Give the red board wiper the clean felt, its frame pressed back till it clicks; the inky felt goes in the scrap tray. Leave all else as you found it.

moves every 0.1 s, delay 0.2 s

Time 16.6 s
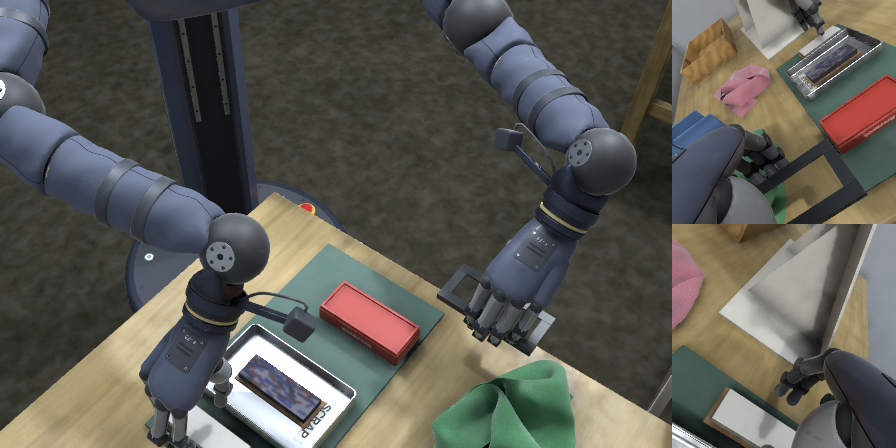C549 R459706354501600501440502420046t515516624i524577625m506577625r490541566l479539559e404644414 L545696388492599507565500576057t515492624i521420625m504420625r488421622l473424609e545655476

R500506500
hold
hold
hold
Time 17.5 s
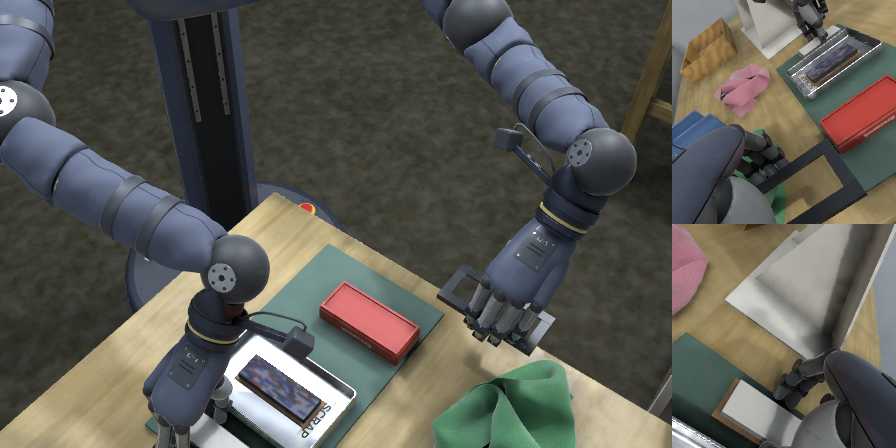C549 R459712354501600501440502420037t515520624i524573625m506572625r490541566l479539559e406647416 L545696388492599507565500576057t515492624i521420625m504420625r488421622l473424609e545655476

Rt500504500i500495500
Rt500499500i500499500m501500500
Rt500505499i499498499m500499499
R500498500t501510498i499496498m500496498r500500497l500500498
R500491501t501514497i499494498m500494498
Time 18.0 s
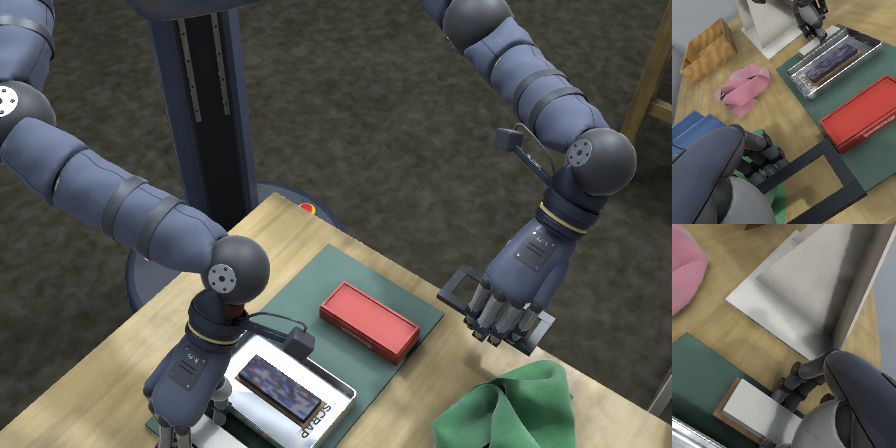C549 R459712354501600501440502420033t515521624i524569626m506569625r490541566l479539559e406647416 L545696388492599507565500576057t515492624i521420625m504420625r488421622l473424609e545655476

R502482502t501512498l501500497
R508474507t501512498r500500497e500486496
R515472513l501501498
R525482521r500500497l500500498
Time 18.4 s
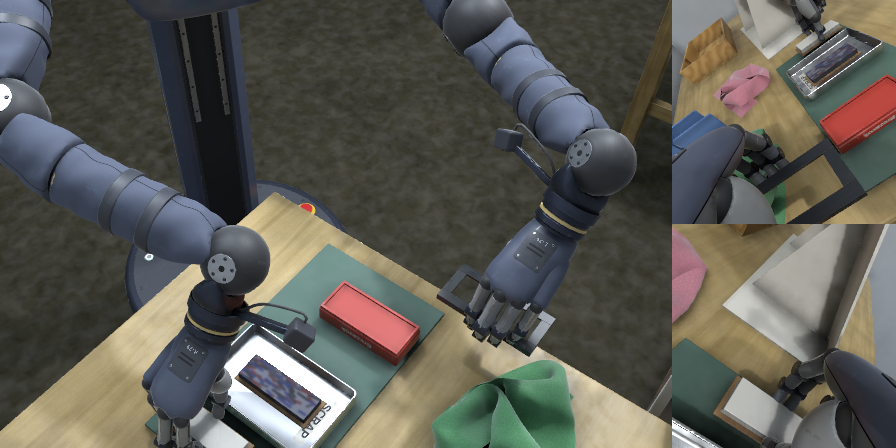C549 R460706355501600501440502420030t515523624i523569625m507569625r490541563l479539556e405644414 L545696388492599507565500576057t515492624i521420625m504420625r488421622l473424609e545655476

R535494528r500500497l500500498
R539500531
R539501531r500501497l500501498e531501507
R538501531
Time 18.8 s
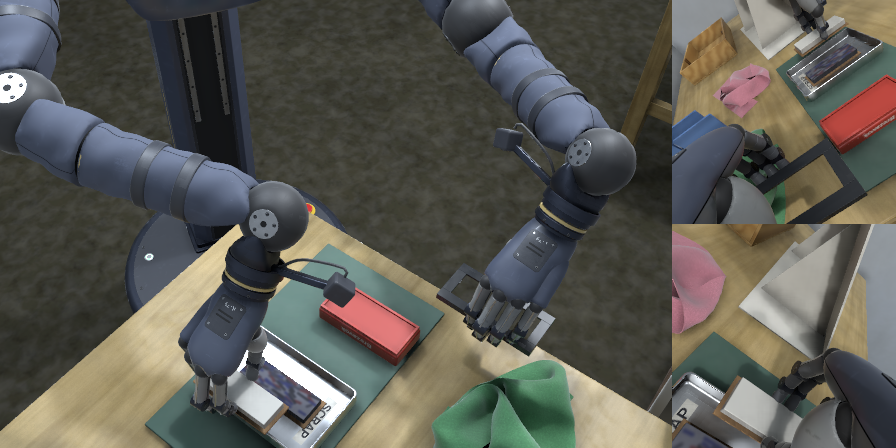C549 R471701364501600501440502420030t515523624i523569625m507569625r490540560l479540554e410642415 L545696388492599507565500576057t515492624i521420625m504420625r488421622l473424609e545655476

R539501531
R539501531r499501498l500501498
R539501530
R537501530500501500500
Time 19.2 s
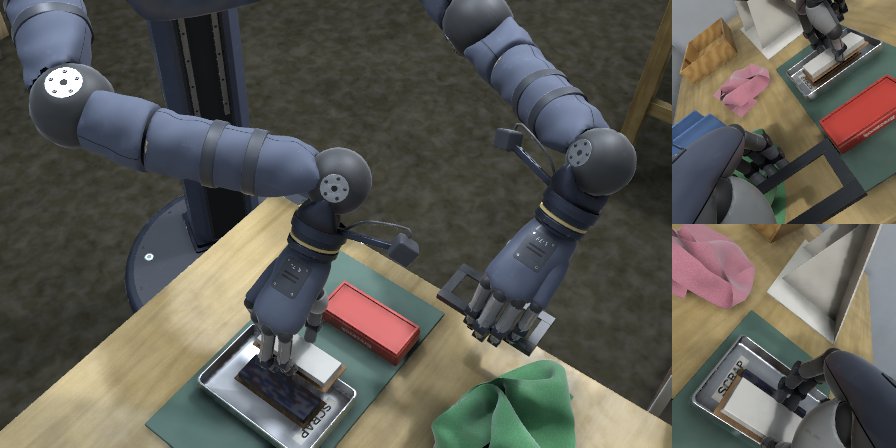C549 R490702379501600501440502420030t515523624i523569625m507569625r490541557l479541552e427644421 L545696388492599507565500576057t515492624i521420625m504420625r488421622l473424609e545655476

R535501529e534498519
R529500523
R521500517
R511500509
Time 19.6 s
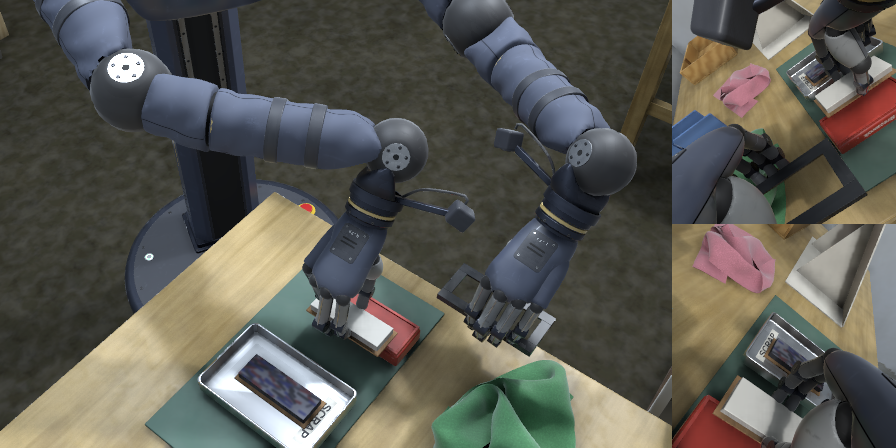C549 R503702390501600501439502420030t515523624i523569625m507569625r490542556l478541551e438644427 L545696388492599507565500576057t515492624i521420625m504420625r488421622l473424609e545655476

R504500503
hold
hold
hold
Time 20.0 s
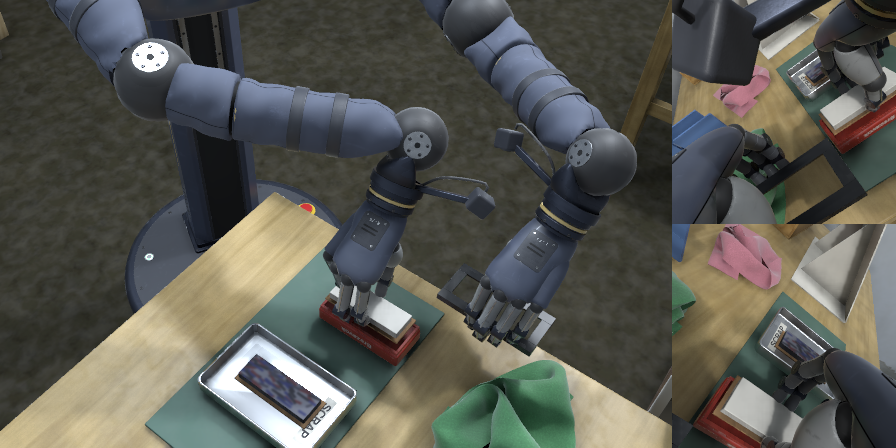C549 R508702393501600501439502420030t515523624i523569625m507569625r490542556l478541551e444644431 L545696388492599507565500576057t515492624i521420625m504420625r488421622l473424609e545655476

R500504500501500500500
R500507500501500501500
R500508500
R501506500
R500505501
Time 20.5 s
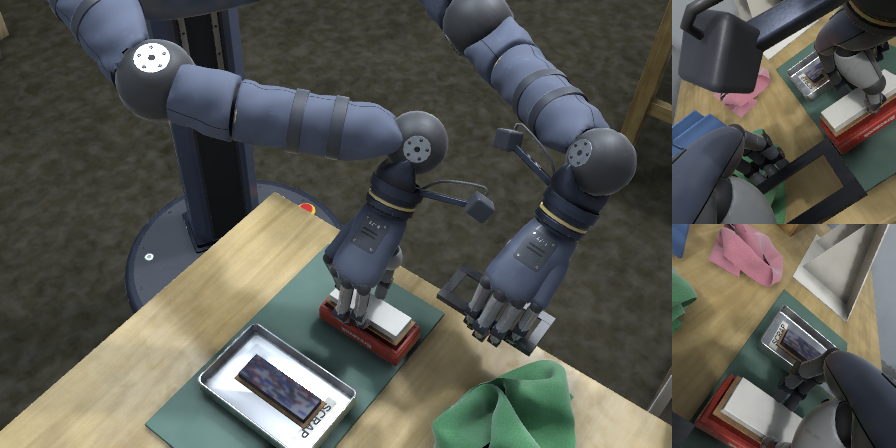C549 R508704393500600502439502420030t515523624i523569625m507569625r490542556l478541551e445645432 L545696388492599507565500576057t515492624i521420625m504420625r488421622l473424609e545655476

R500504501
hold
hold
hold
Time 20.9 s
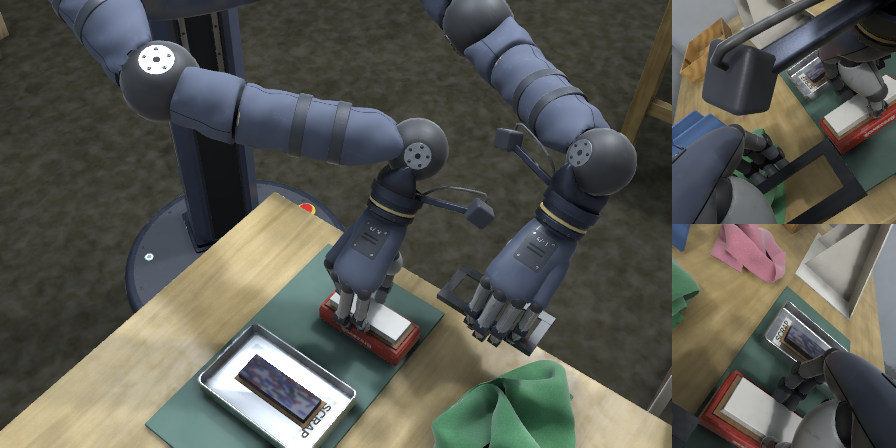C549 R508706394500600502439502420030t515523624i523569625m507569625r490542556l478541551e446646433 L545696388492599507565500576057t515492624i521420625m504420625r488421622l473424609e545655476

R500500500t500506499i500497500m500497499
R500501500t500501500i500499500m500499500
Rt500498500i500501500m500502500
R500500500t500497500i500503500m500503500
R500498500t500496500i500504500m500504500 Lt499480499i500509500m500507499r500503499
R500495500t500493500i500509500m500508500r500499502l500499501
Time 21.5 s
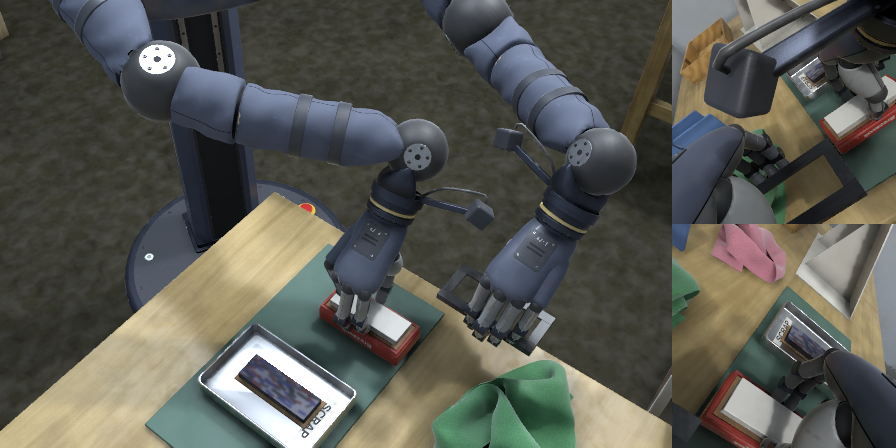C549 R508706393500600502439502420034t515521624i524570625m507570625r490542556l478541551e446646433 L545696388492599507565500576057t515492624i521420625m504420625r488421622l473424609e545655476

R499488500m500507500r500499506l501497503
R497483500500499499500t500496500r500499505l500498505 L499500500
R486480498499497499500m500502500 L492501499
R473480495499495500500r500500502l500500502e464488473 L483503499
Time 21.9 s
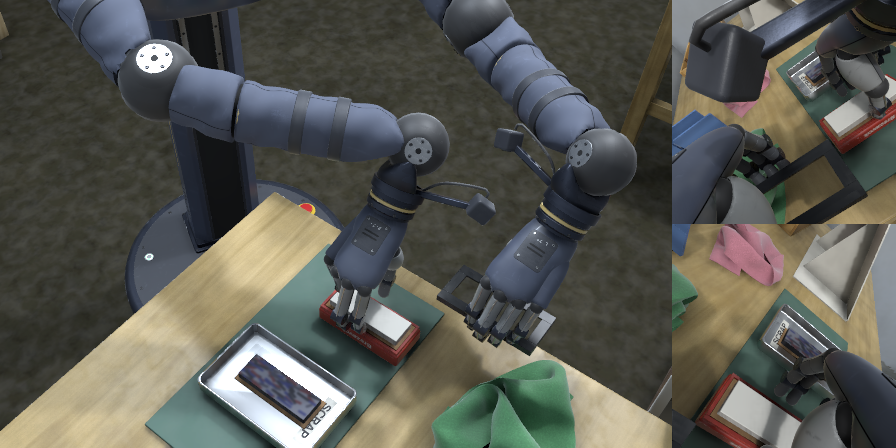C549 R508702394501600502440502420049t515514624i524579625m507578625r490541560l479539554e444644431 L545696388492599507565500576057t515492625i521420626m504420626r488421621l473424609e545655476

R463482492499492500500r500500502l501500502e454482469 L471505498500499500500
R457485491500491500500r500500502e449485472 L462506497
R455486491501491500500r500500502l501500502e447489477 L457507497500499500500
R456486491500491501500r500500502l500500502 L456508498500498500500
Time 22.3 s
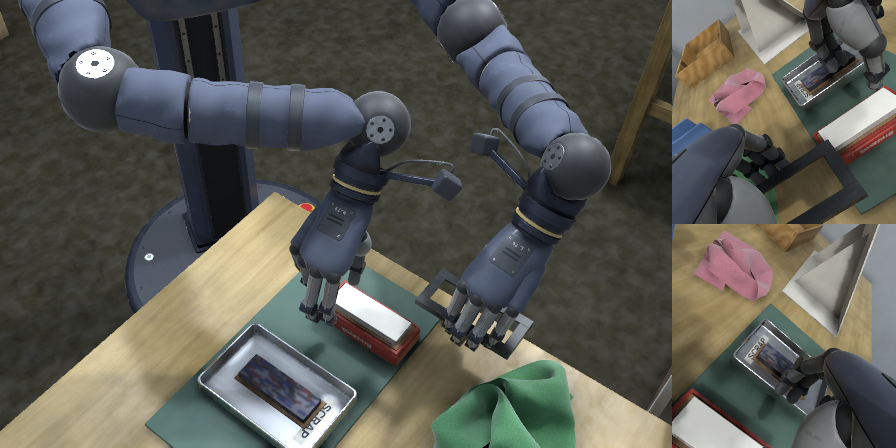C549 R494694391501600500449501414050t515514624i524579625m507579625r490541563l479539557e426639419 L534698387492599507564500577057t515492625i521420626m504420626r488421621l473424609e542660477

R458488492500491501500r500500502 L460507502
R463489493500492501500r500500502l500500502 L467505506
R472491494500494501500 L475503509
R481494496500496500500 L482502511
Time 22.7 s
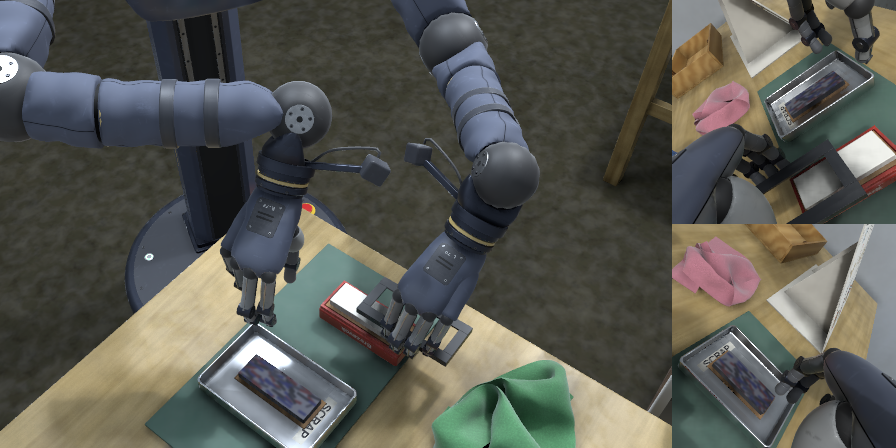C549 R476689387500600500460500408050t515514624i524579625m507579625r490541565l478539559e405635413 L517701387492599507563500578057t515492625i521420626m504420626r488421621l473424609e538668478

R490497498500498500500 L491501508
L497500503
hold
L500500500
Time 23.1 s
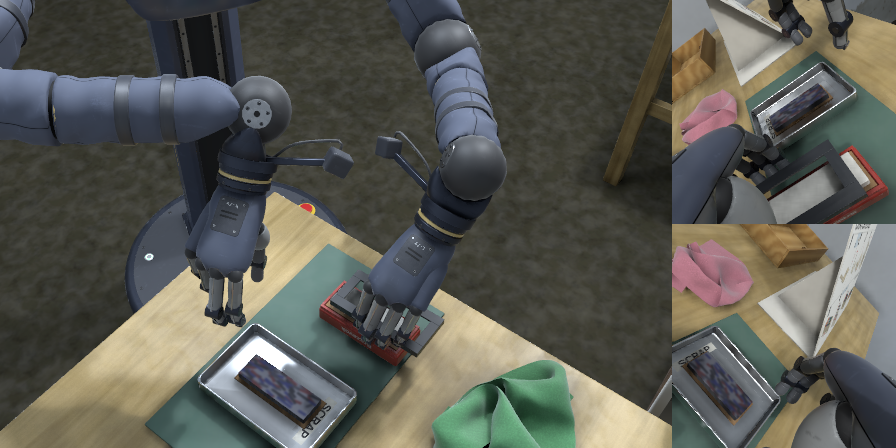C549 R470687386500600500464500407050t515514624i524579625m507579625r490541566l478539560e398634412 L512702390492599506563500578057t515492625i521420626m504420626r488421621l473424609e537671481

hold
hold
L496502503
L492503506
L490505507500500499500
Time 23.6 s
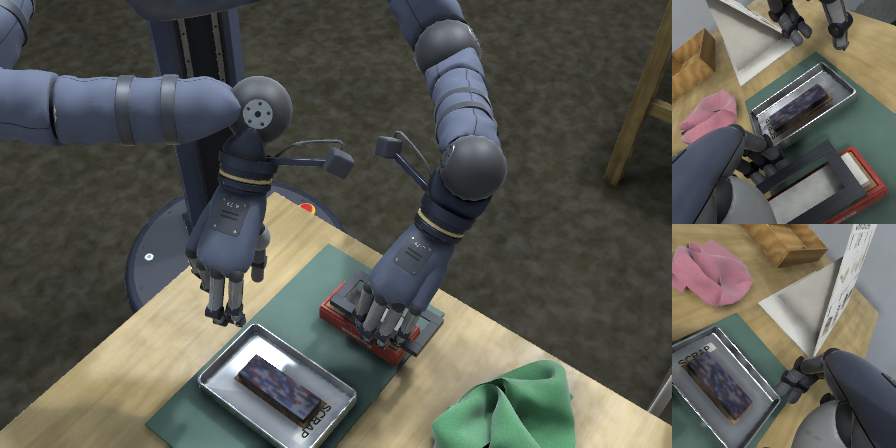C549 R470687386500600500464500407050t515514624i524579625m507579625r490541566l478539560e399634412 L512702390492599506563500578057t515492625i521420626m504420626r488421621l473424609e537671481

L490505507
L493506505
L497506503
L499504501
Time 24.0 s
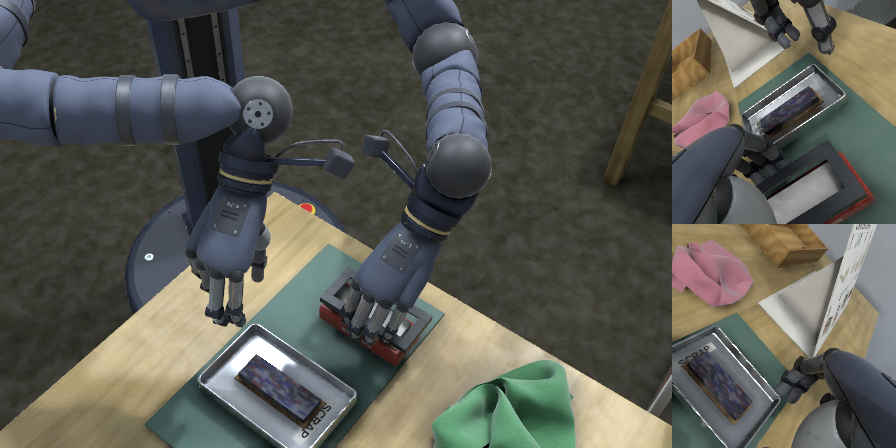C549 R470687386500600500464500407050t515514624i524579625m507579625r490541566l478539560e399634412 L508704393493600507563499578057t515492625i521420626m504420626r488421621l473424609e536674483

hold
hold
hold
L500500500t501480498i500510499m500507498
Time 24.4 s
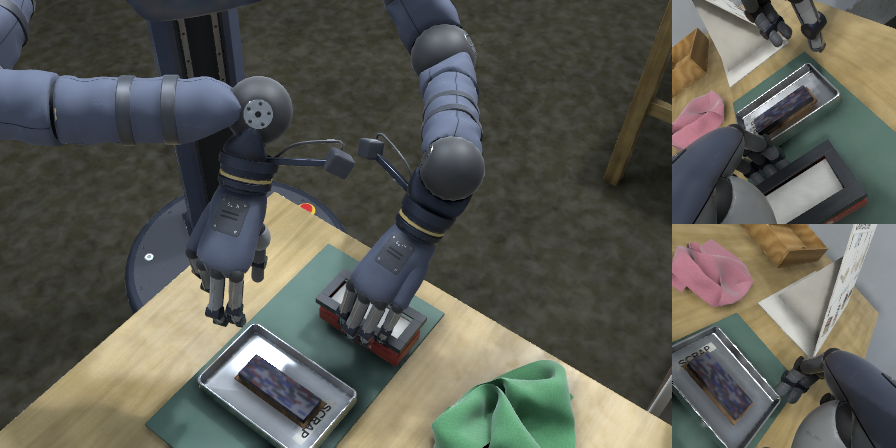C549 R470687386500600500464500407050t515514624i524579625m507579625r490541566l478539560e399634412 L507705394493600507563499578057t515492625i521420626m504420626r488421621l473424609e536675484

L500502500
L500503500
L499503500
L499503501498501500500
L500502503496501501500
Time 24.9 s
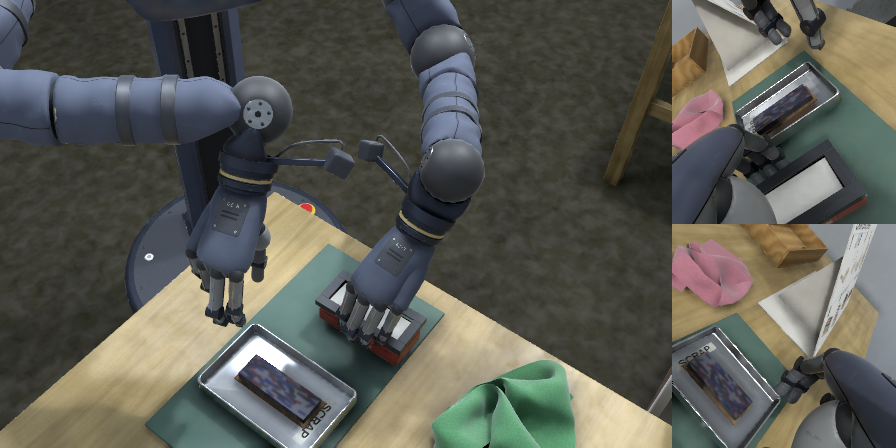C549 R470687386500600500464500407050t515514624i524579625m507579625r490541566l478539560e399634412 L507706393493600507563500578057t516492625i521420626m504420625r488421621l473424609e536675484

L501501503495500501500
L501501502496499501500
L500501501498500501500
L501501499
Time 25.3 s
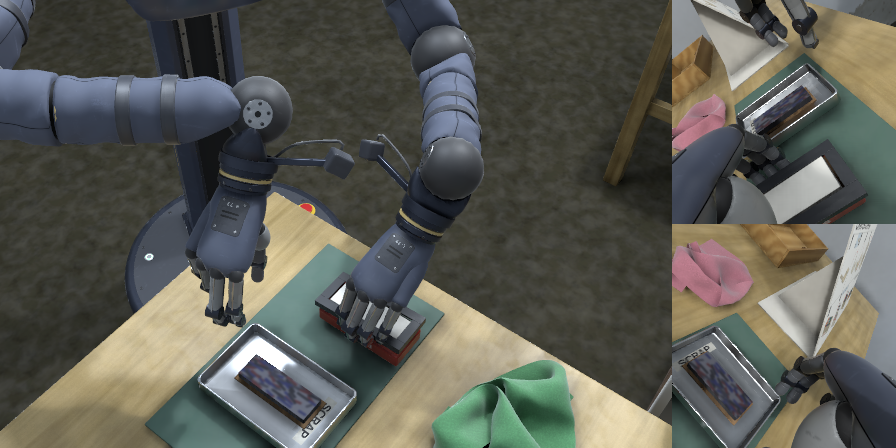C549 R470687386500600500464500407050t515514624i524579625m507579625r490541566l478539560e399634412 L507707394492600501563504577057t516492625i521420626m504420625r488421621l473424609e537677486

L501501498
L500501497t499480498r500502500
L499501498501500500500
L499501498503500500500
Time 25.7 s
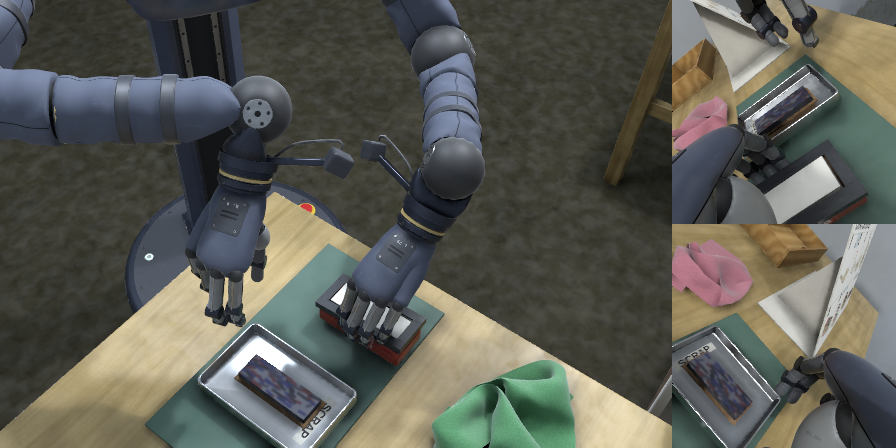C549 R470687386500600500464500407050t515514624i524579625m507579625r490541566l478539560e399634412 L507707393491600500563506577057t516492625i521420626m504420625r488421621l473424609e536678487

L499502499504500499500
L499503499504500499500
L500503500503500499500
Lt498480498m500506499l500502501
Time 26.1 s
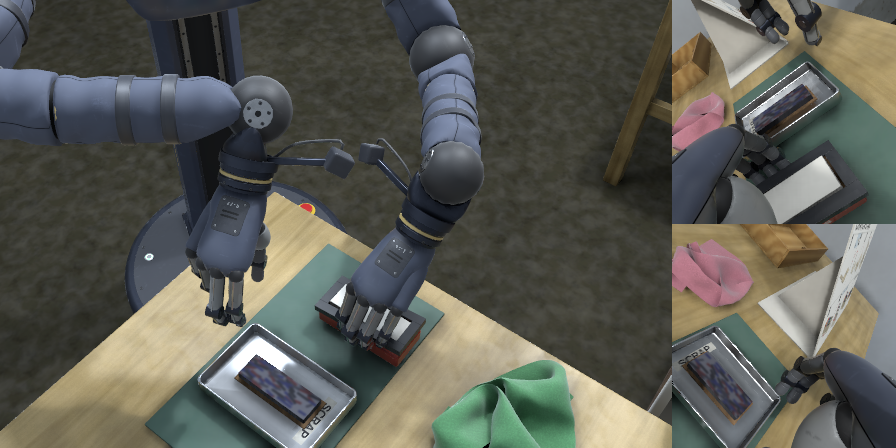C549 R470687386500600500464500407050t515514624i524579625m507579625r490541566l478539560e399634412 L507708393492600505563501578057t516492625i521420626m504421625r488421621l473424609e536676485

hold
hold
L501499500501501502500t497480498l500501500
L501495499502501503500
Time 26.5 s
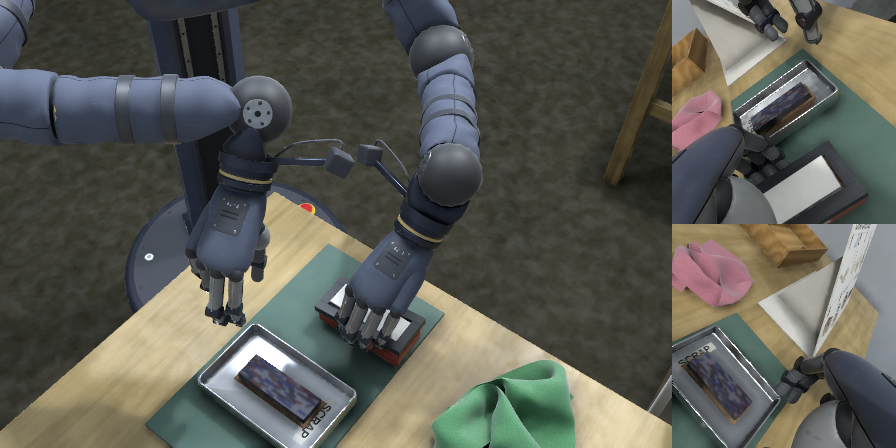C549 R470687386500600500464500407050t515514624i524579625m507579625r490541566l478539560e399634412 L507708393493600505563500577057t516492625i521420626m504420625r488421621l473423609e536676484

L501495499502501504500
L501496499502501504500
L501498500502500502500
hold
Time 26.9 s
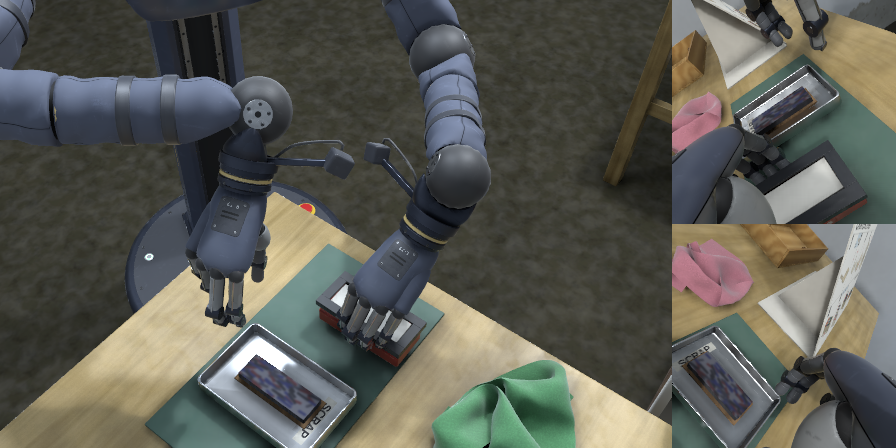C549 R470687386500600500464500407050t515514624i524579625m507579625r490541566l478539560e399634412 L507706393488599508564501576057t514492625i521420626m504420625r488420621l473423609e535674483

Lt500480498
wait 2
L499500500500498499500
L499501500499497499500
L499502501499498499500
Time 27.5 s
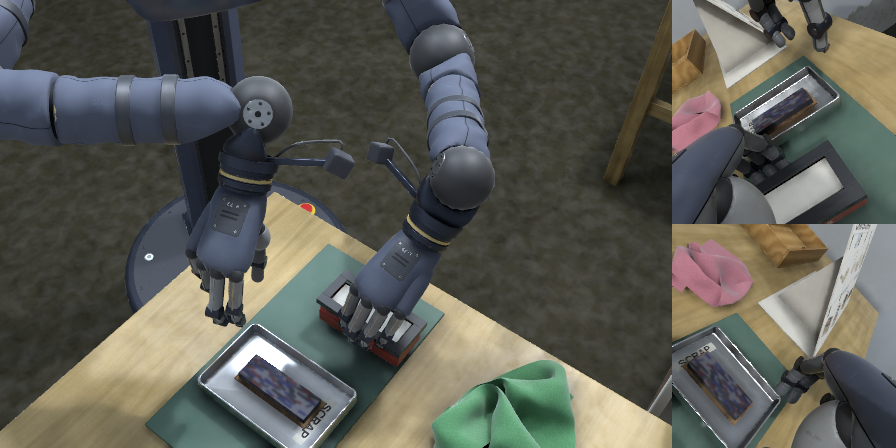C549 R470687386500600500464500407050t515514624i524579625m507579625r490541566l478539560e399634412 L508706393488599509564501577057t514492625i521420626m504420625r488420621l473423609e535674482

L499503501499499499500
L499503502497500499500
L500502503495500500500t501480498l499500500
L500501503495500500500
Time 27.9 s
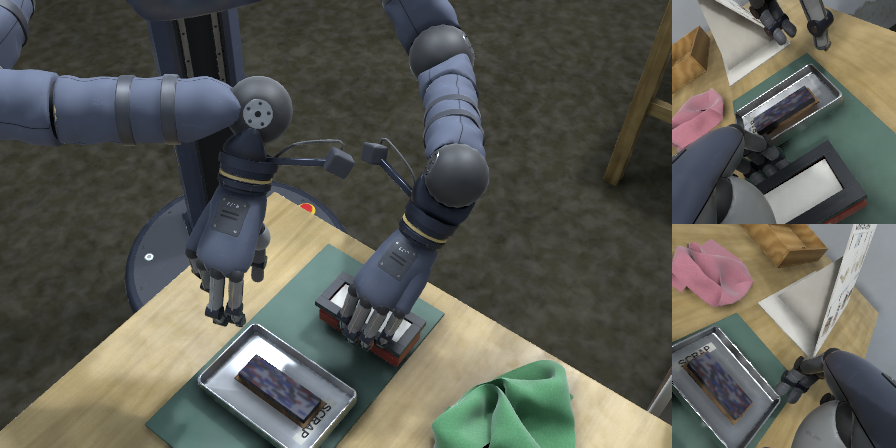C549 R470687386500600500464500407050t515514624i524579625m507579625r490541566l478539560e399634412 L507707393489599507562501579057t514492625i521420626m504420625r488420621l473423609e536676484

L500501502496500500500
L501501500
hold
L501500498
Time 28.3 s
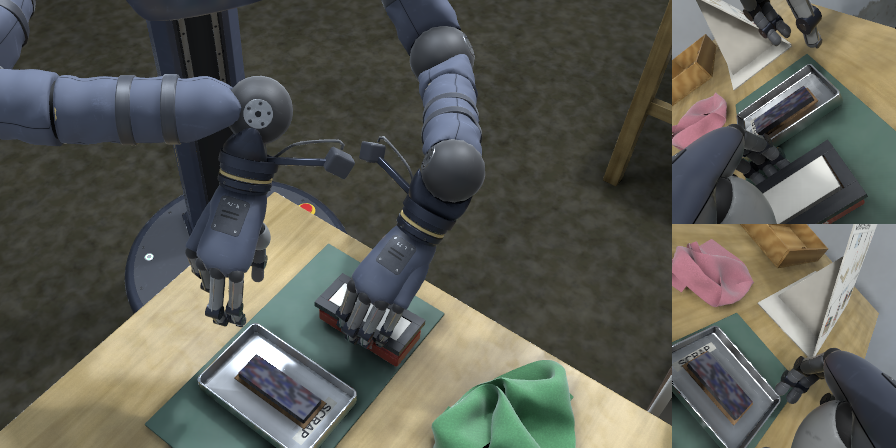C549 R470687386500600500464500407050t515514624i524579625m507579625r490541566l478539560e399634412 L507708394490599501562506578057t515492625i521420626m504420625r488420621l472423609e536678487

L499500498
L499500498502500500500
L499501499503500499500
L499502499504500499500
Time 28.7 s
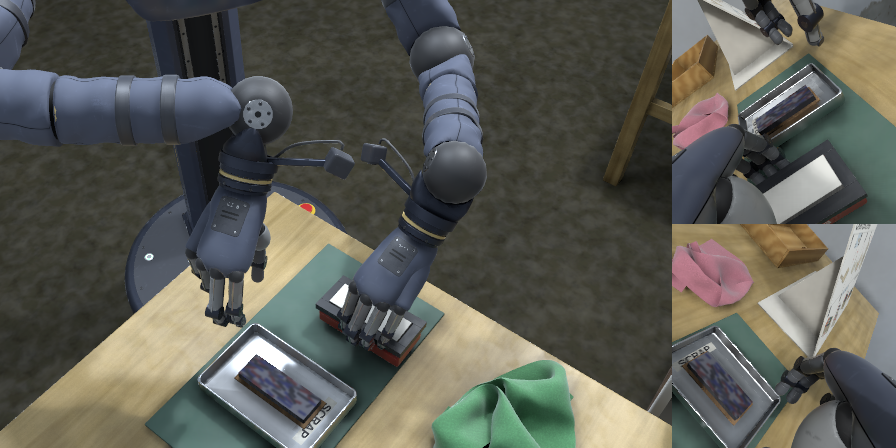C549 R470687386500600500464500407050t515514624i524579625m507579625r490541566l478539560e399634412 L507708393489599501562506578057t515492625i521420626m504420625r488420621l472423609e536677486

L499503500504500499500
hold
L500500500
hold
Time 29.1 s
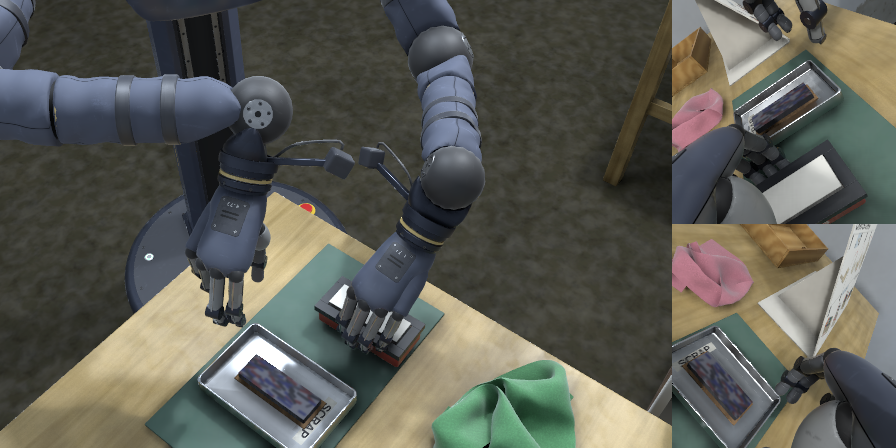C549 R470687386500600500464500407050t515514624i524579625m507579625r490541566l478539560e399634412 L507709393491599507562501579057t515492625i521420626m504420625r488420621l472423609e535676484

hold
L500501500t500490500i500505500m500503500r500501500
Lt501500500i500501500m500501500r500501500
Lt500502500i500498500m500499500r500498500l500498500
L500500501500500499500t500502500i500497500m500497500r500497500l500497500
L500497502498499497500t499502500i500496500m500496500r500496500l500496500
L500493503497498496500l500497500
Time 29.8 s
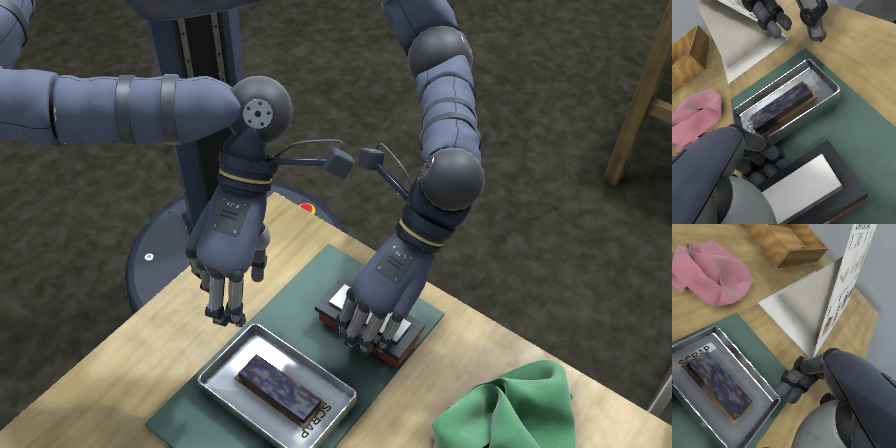C549 R470687386500600500464500407050t515514624i524579625m507579625r490541566l478539560e399634412 L507709393491599507562500579061t515494625i521418626m504419626r488419622l472422609e535676484

L500490503498499497500t500499500i500497500m500496500r500496500l500493500
L501490502t500498500l501494500
L500494500
Lt500498500l500498500
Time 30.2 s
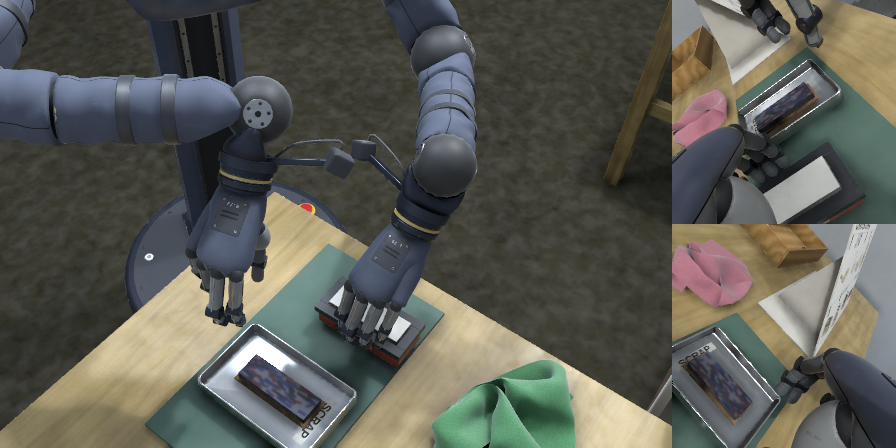C549 R470687386500600500464500407050t515514624i524579625m507579625r490541566l478539560e399634412 L507706394495600504561500579065t515495625i521414626m504414626r488414622l472414609e537676485

Ll500498500
L500499500
hold
hold
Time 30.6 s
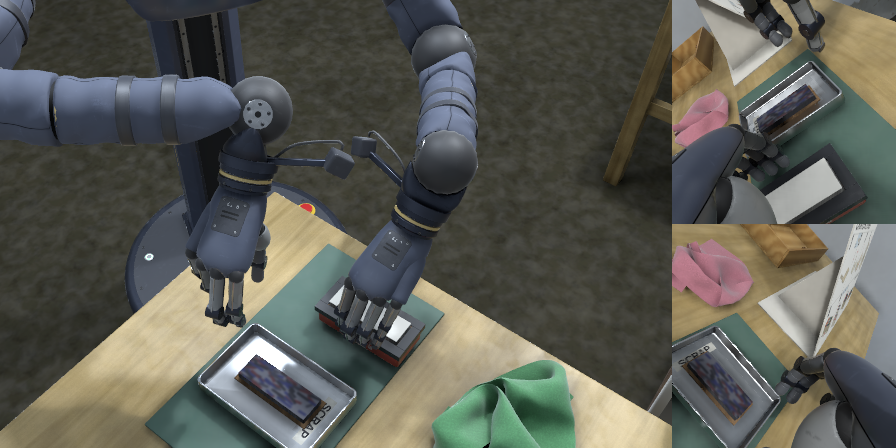C549 R470687386500600500464500407050t515514624i524579625m507579625r490541566l478539560e399634412 L507705394495600504561500579064t515493625i521414626m504413626r488414622l473411609e537676485

L500499500500499500500t500493500i500506500m500508500r500508500l500507500
L500498500500498500500t500489500i500510500m500511500r500510500l500511500
Li500510500m500507500r500505500
Lt500497500i500505500m500505500r500504500l499502499
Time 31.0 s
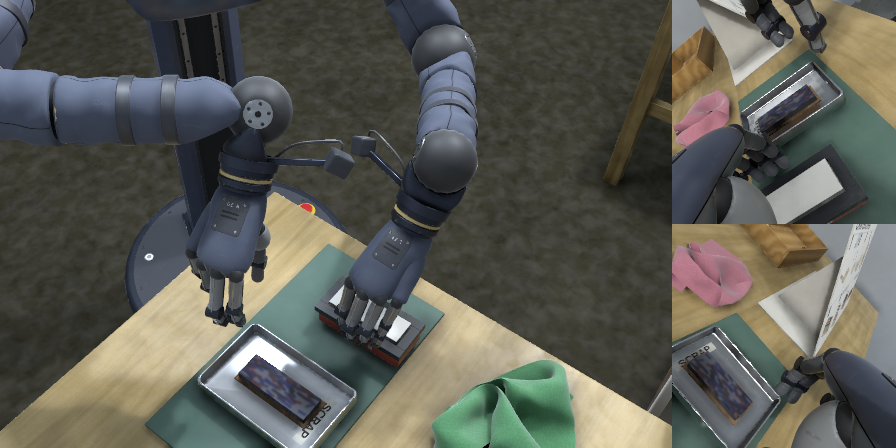C549 R470687386500600500464500407050t515514624i524579625m507579625r490541566l478539560e399634412 L507705394495600504560500580053t515488625i521419626m504420626r488420622l473418610e537676485

Lt500502500m500501500l499501500
Lt500493499i500505499m500504499
Lt500498500i500501500m500501500l500501500
Lt500492499i500504499m500503499
L500501500t500502500i500498500m500499500
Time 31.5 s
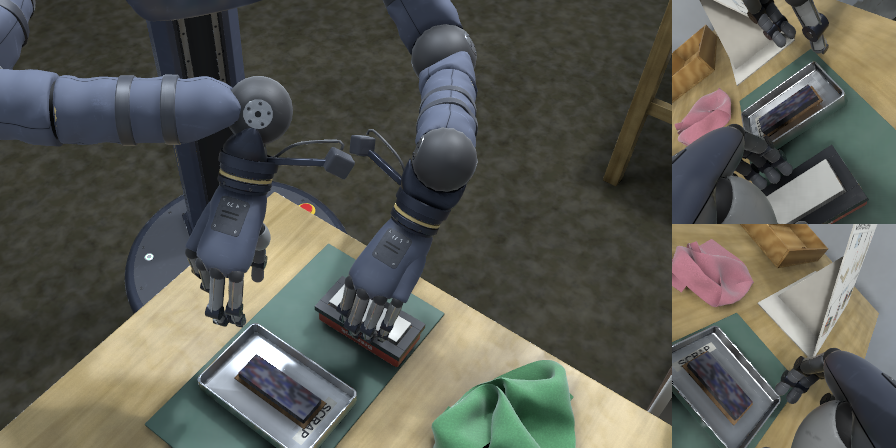C549 R470687386500600500464500407050t515514624i524579625m507579625r490541566l478539560e399634412 L507704394495600504559500580041t515481624i521426625m504425625r488423622l472422609e537676485

L500503500
L500506500t500503500
L500508500
L500511501
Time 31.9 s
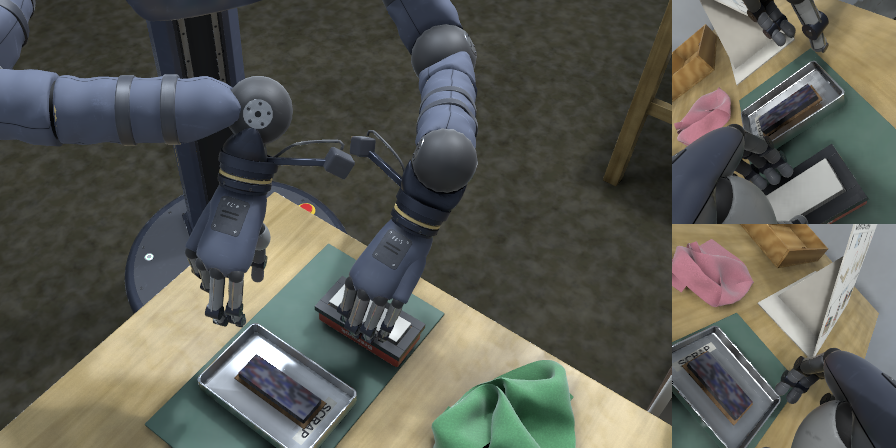C549 R470687386500600500464500407050t515514624i524579625m507579625r490541566l478539560e399634412 L507705394495600504559500580040t515480624i521426625m504425625r488424622l473422609e537676485

L501515501
L501516501m500498501
L501515501501500500500m500498502
Lt500500501
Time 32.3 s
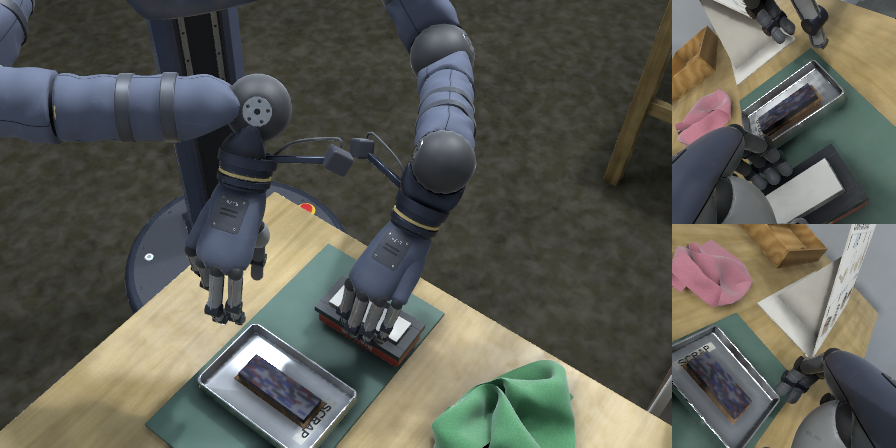C549 R470687386500600500464500407050t515514624i524579625m507579625r490541566l478539560e399634412 L507706393495600502559501580041t515482624i521425625m504426624r488424622l473422609e536676486

Li500499500m500497502
L501513502t500504501i500494500m500492502r500496500l500495500
L501505501502501501500t500514501i500487500m501481501r500488500l500487500
L502494499503502502500t500526499i500480500m501470500r500481500l500481497
L503476498502502503500t501536495i500476499m501464500r500475500l500480493
